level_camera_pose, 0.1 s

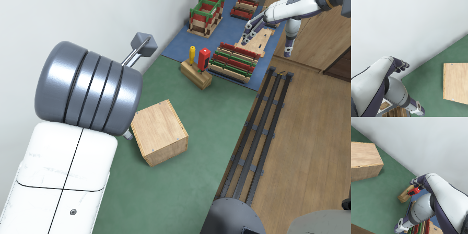R 241 322 391, 0 100 1, -87 0 49, 96, tips 15 -12 123, 21 106 124, 4 106 125, -13 107 122, -28 104 102. L -162 317 157, 0 100 1, 87 0 -49, 96, tips 15 12 123, 21 -106 124, 4 -106 125, -13 -107 122, -28 -104 102. Base. Camera 773, -3 88 47, 100 3 0
R560580348500600501413500549096t500500500i500500500m500500500r500500500l500500500 L459579289500600501587500451096t500500500i500500500m500500500r500500500l500500500 B500500500

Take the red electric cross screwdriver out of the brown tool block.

R561581349500600500413500549096 L460579291500600500587500451096 B500450501
